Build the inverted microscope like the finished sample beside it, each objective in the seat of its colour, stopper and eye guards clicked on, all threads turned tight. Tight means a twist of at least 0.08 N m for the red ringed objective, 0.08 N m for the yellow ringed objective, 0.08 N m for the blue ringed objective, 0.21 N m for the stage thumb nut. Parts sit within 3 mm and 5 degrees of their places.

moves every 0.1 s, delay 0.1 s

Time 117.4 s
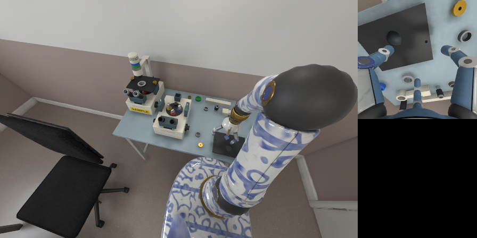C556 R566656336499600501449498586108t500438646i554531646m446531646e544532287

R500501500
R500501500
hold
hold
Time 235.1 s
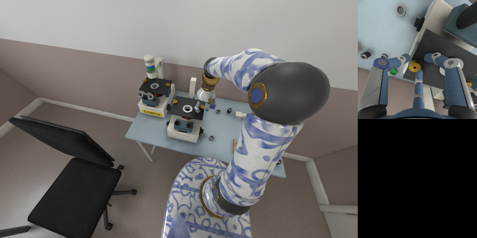C556 R533630364500600500406500534037t500474646i523513647m477516647e540534292

R497501522m500497499
R485502515m500501500
R478501491
R480500469
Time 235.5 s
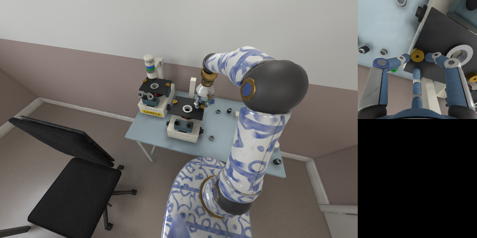C556 R531631372500600499406500534036t500474646i523513647m477511646e539536297

R496499471t500507499
R515497489t500512498
R520500506t500505499
R511502510t500501500
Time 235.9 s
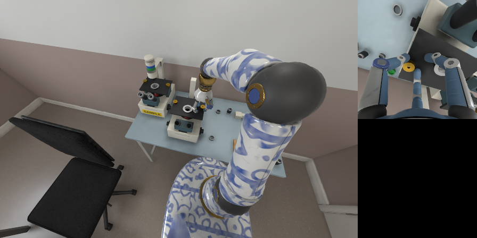C556 R531630364500600500406500534036t500474647i523513647m478513646e540533290

R503502507t500499500
hold
Rt500499500
R500499500t500503500i498499500m502499500
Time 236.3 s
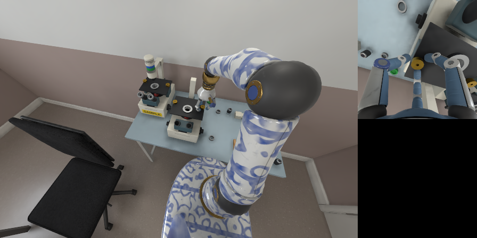C556 R533631366500600500406500534036t500474647i523513647m477513646e540534293

Rt500505500i496498500m504498500
Rt500505500i496498500m504498500
Rt500505500i496498500m504498500
Rt500505500i496498500m504498500
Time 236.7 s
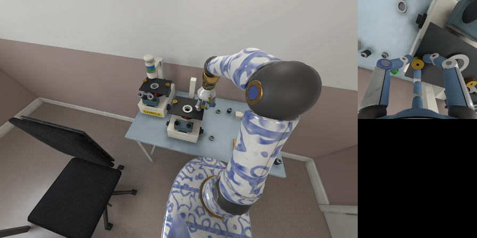C556 R534631366500600500406500534027t500479647i519511647m481511647e540534293

Rt500500499i496498500m504498500
Rt500499500i500499500m502499500
Rt500508497i492495496m508495496
Rt500516494i483491491m516491491
Rt500515493i483491491m516491491
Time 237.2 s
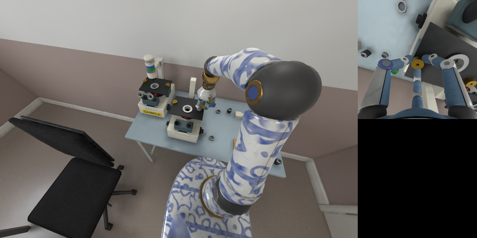C556 R534631366500600500406500534022t500481647i517509646m483509646e540534293

R500500500500503500500i484491491
R499500500500521500500t500513494
R499499501500540500500
R500499500500549500500t500513494i483493491m515489491
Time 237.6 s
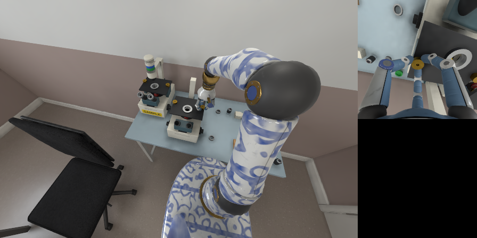C556 R533631366500600500416500554021t500482646i518507646m485511646e539534293

R500500500500547500500t500515493i479496490m515485490
R500499500500529500500t500516492i475498488m514481488
R499499500500510500500t500517491i472499486m514478487
Ri472500487m513477487
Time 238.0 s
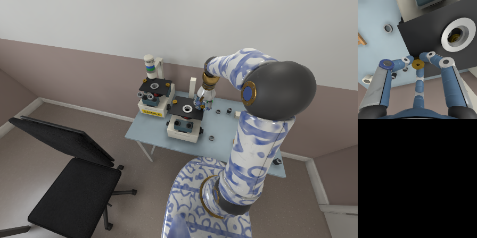C556 R534631366500600500455500589021t500483646i519502645m488515645e538534292

Ri472501487m513476487
Rt500513494i478498490m513483490
R500499501500495500500t500505498i493500498m504494498e497501500
R500499501500490500500t500499500i501500500m500501500
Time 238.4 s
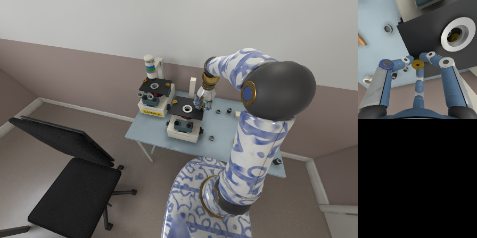C556 R533631366500600500454500589021t500483646i519502645m488514645e538534292

R500499500500493500500t500499500i501501500m499501500
Rt500499500i501501500m499501500
R500500500t500498499i501501499m498501499
Rt500494500i503504500m495502500
Rt500494500i502507501m493499501
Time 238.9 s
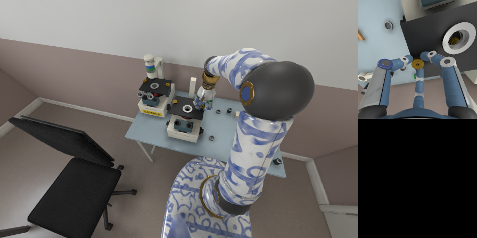C556 R534630366500600500447500585026t500480646i522503646m486516646e537534292

Ri501507501m494498501
Ri500505501m496497501
Ri500503500
Rm498499500
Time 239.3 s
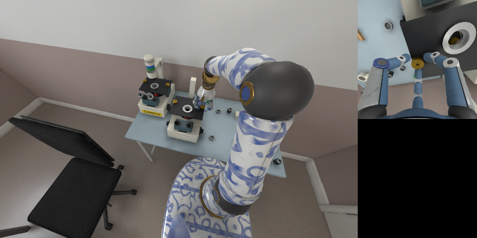C556 R534630366500600500447500585035t500474646i523511646m479514647e537534292

hold
Ri500501500
hold
R500498500
R500487500
R500477500
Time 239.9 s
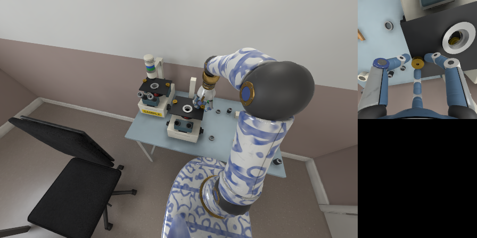C556 R534630366500600500447500585036t500474646i523513646m478513647e537534292

R500475500
R500478500
R500487500
hold
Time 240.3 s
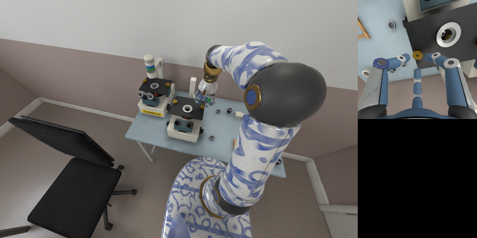C556 R533619366500600500447500585036t500474646i523513646m478513647e538532289

hold
hold
B500499500
B499492500
B499480500
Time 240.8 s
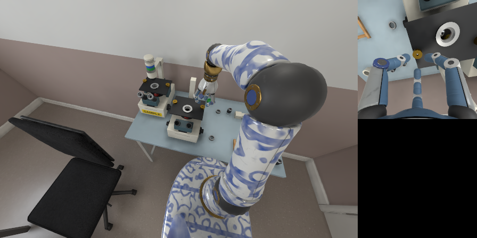C556 R534619366500600500447500585036t500474646i523513646m478513647e538532289

B498468499
B497460499
B497457499
B497459499
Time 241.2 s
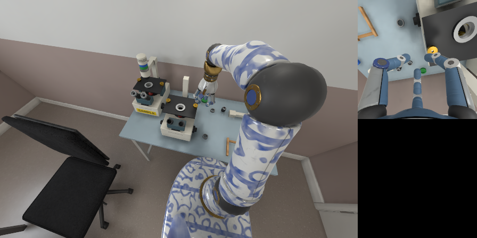C556 R534619366500600500447500585036t500474646i523513646m478513647e538532289

B498467499
R499500500500499500500 B499480500
R498500500
R498500500500500500500
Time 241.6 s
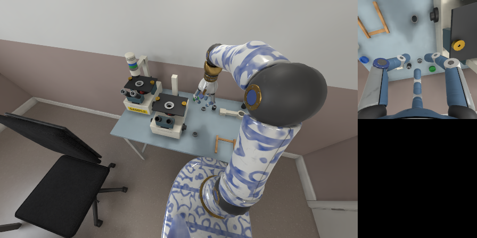C556 R533619366500600500446500584036t500474646i523513646m478513647e537533289

hold
hold
hold
hold
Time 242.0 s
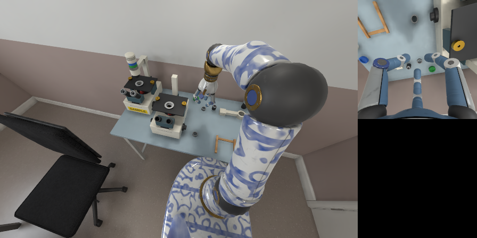C556 R533619366500600500446500584036t500474646i523513646m478513647e538532289

R506504502500501501500
R513509505500502502500t500497500i503502500m497501500
R524517510500503503500t500491500i507505500m492504500
R533524515501504504500t500486500i512507500m488507500
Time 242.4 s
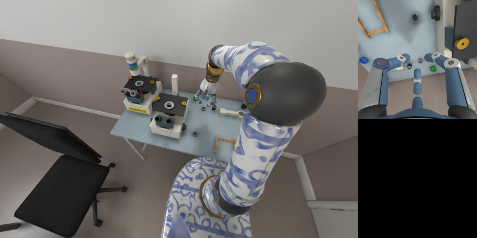C556 R536621367498600500448499585037t500473646i523513646m477513647e538533290

R538528517501505505500t500484500i514508500m485509500
R540529517501506506500t500483500i516509500m485509500
R542529518501506506500t500486500i513508500m487508500
R542530517501505505500m492505500
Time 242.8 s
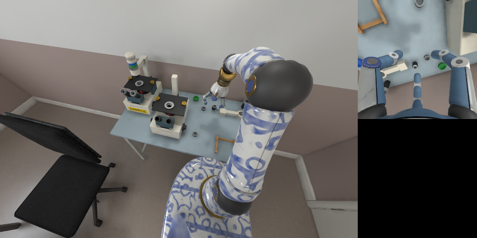C556 R552633374491600501454495589073t500454647i538522647m461522647e545538300

R541530517501505505500
R540529517501506505500
R540529517501506505500i501500500
R537528516501505505500
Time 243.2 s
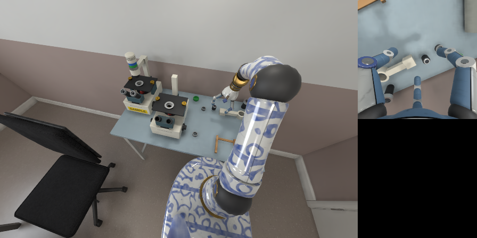C556 R570646382482598502463491592091t500446647i546527647m454527647e555548312

R529525513501504504500
R520520508501503502500
R510514504
R503509501
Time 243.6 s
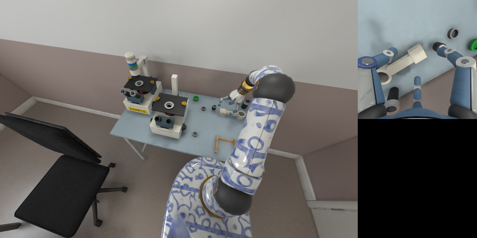C556 R583657387476597504469489594091t500446647i547527647m454527647e565559320

R500505500501500500500
R500502500
hold
R500500500
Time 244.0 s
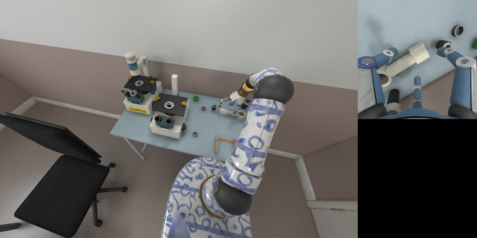C556 R584660388476597505469488594091t500446647i547527647m454527647e566560321

hold
R500500500
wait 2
R500507500500501500500
R501515500
R501519500500501500500
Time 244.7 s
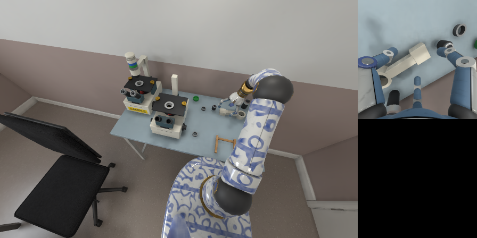C556 R584663388476597505470488595091t500446647i547527647m454527647e567561321

R501519500500501500500t500503500i498499500m502499500
R500515500t500504500i494497500m505497500
R500509500t500515499i481489498m518489498
R500504500t500504500i495497500m505497500
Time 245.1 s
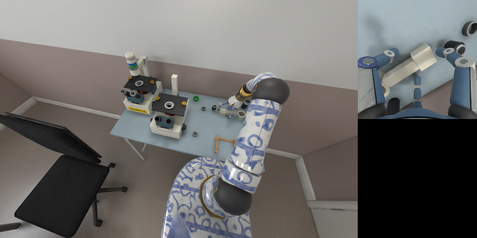C556 R584670388476597505471488595084t500450647i543525647m457525647e568564323

Rt500497500i504503500m495503500
Ri510506500
Rt500504500i497498500m504498500
Rt500512500i490494500m510494500
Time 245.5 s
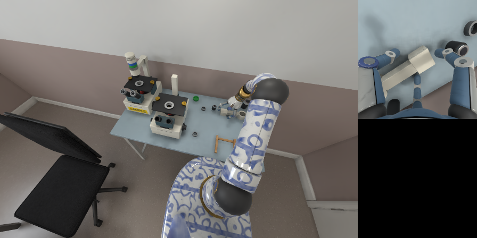C556 R584671388476597505471488595083t500450646i543525646m457525647e568565324

Rt500512500m510494500
Rt500512500i490494500m511494500
Rt500512500i501500500m511494500
Rt500512500m511494500
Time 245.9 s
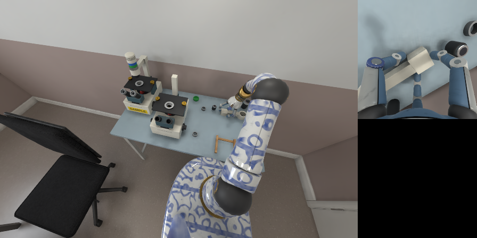C556 R584671388476597505471488595054t500466647i532519647m470517647e568565324

Rt500504500i499500500m505497500
Rt500510495i483490495m514490493
Rt500521490i469482487m527481484
Rt500529485i462478479m535477475
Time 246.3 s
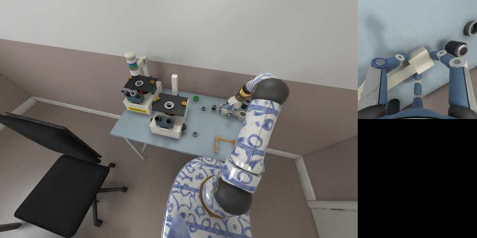C556 R584671388476597505471488595047t500470646i531517646m475516647e568565324

Ri464480480
Ri466481481
Rt500529486i470484484m532475477
hold
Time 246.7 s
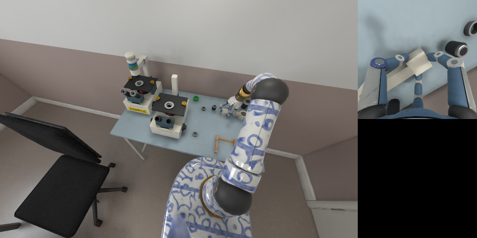C556 R584671388477597505471488595043t500471646i527515645m477517646e568565324

Rm531473477
hold
hold
R500493500i470485484m531472477
R500484500
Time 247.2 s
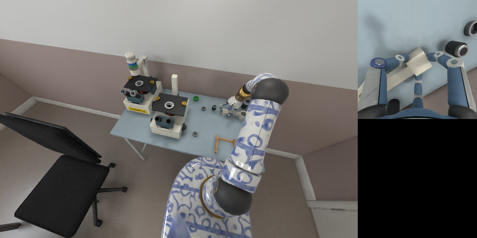C556 R584671388477597505471488595043t500471646i526515645m476517646e568565324

R498472499500501500500m530472477
R495463500500503500500i473485486
R488459501499506500500
R481461502499509499500
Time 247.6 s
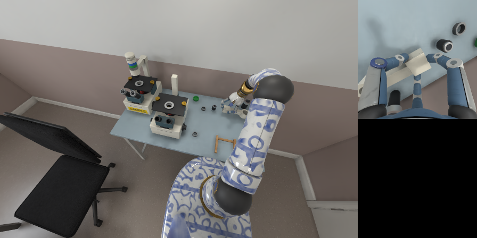C556 R583659388477597506473488596042t500471646i524515644m474515646e566559320

R474467503499513499500t499528486i476485487m532473476
R468471503499516499500
R465473503499517499500t499529486i477485488
R465473503498517498500
